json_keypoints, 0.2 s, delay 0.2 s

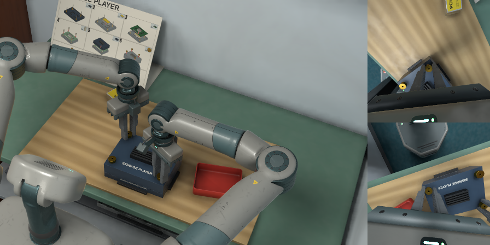R 502 -82 895, 0 0 -100, 44 90 0, 24. L 614 86 894, 0 0 -100, 89 -46 0, 22. Base. Camera -455 -482 2214, 65 23 -72, 40 -91 7
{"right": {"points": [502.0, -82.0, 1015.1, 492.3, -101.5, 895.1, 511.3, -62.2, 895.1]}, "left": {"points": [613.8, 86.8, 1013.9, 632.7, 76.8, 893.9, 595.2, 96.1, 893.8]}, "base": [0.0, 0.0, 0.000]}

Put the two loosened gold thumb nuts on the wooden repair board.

{"right": {"points": [502.2, -82.9, 1017.4, 502.8, -99.5, 897.4, 502.7, -66.2, 897.4]}, "left": {"points": [614.1, 85.6, 1015.9, 630.4, 86.1, 895.9, 597.7, 86.7, 895.9]}, "base": [-0.1, -0.1, 0.000]}
